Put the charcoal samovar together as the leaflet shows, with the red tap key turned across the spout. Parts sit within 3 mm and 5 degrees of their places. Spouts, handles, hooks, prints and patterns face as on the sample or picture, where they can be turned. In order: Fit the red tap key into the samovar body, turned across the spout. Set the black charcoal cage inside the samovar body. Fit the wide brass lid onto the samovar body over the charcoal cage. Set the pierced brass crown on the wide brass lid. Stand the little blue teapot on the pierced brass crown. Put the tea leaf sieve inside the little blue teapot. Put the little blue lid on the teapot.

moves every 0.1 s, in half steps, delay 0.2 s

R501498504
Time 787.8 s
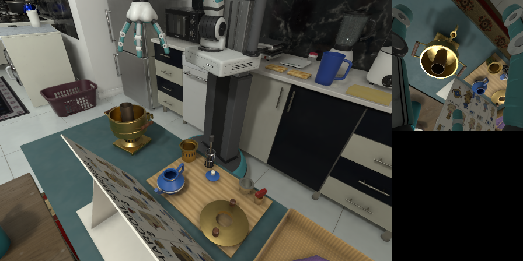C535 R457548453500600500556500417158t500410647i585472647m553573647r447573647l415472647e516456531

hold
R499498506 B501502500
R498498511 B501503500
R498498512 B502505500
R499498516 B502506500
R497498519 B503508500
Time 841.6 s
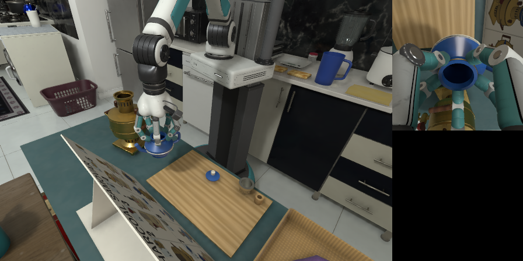C535 R475591379500600499404500527045t500470646i529490646m518525646r482525646l471490646e511474460

R460440553500536500500
R459440556500536500500
R459442556500536500500
R457446556500536500500m488482490r511483491l520508490
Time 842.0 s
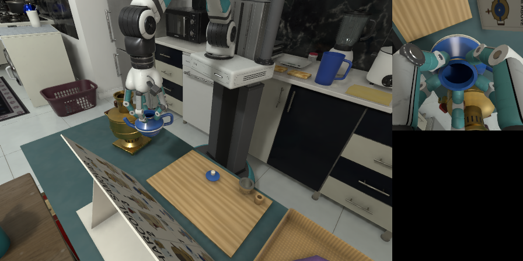C535 R466578390500600500415500552045t500470646i529490646m518525646r482525646l471490646e511468470

R457448558500536500500
R455448560502536500500
R453452561502536500500
R453456561500536502500
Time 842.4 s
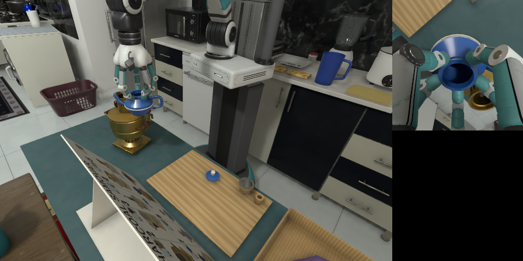C535 R457567402500600499432501574045t500470646i529490646m518525646r482525646l471491646e511463480

R452460565500536502500
R452468565500534500500
R455486560500532500500
R460502553502528500500
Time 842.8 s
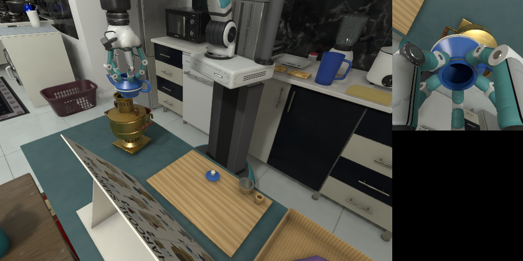C535 R446558415500600499455500589045t500470646i529490646m518525646r482525646l471491646e511461487

R474516537502524500500
R485526521500518500500
R495524509500510502500
R499516506500506502500
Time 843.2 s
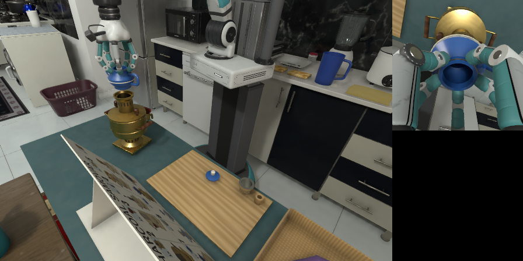C535 R439560424501600500473500596045t500470646i529490646m518525646r482525646l471491646e509461488

R501508504i481508490
hold
hold
hold
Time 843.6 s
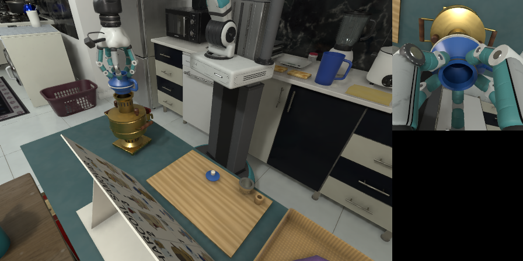C535 R439564425500600500478500597045t500470646i529490646m518525646r482525646l471491646e508461488

R500502502
R500508502500500498500
R501514504i481508491m489481489
R501514504
R501512504
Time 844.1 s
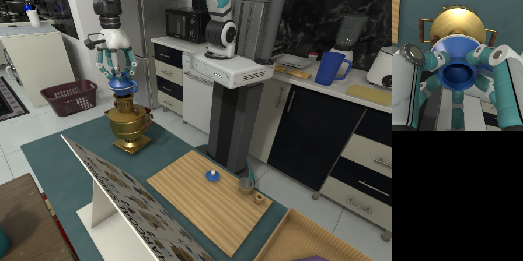C535 R438565425501600500477500597045t500470646i529491646m518525646r482525646l471491646e507462487

R500510502
hold
hold
hold
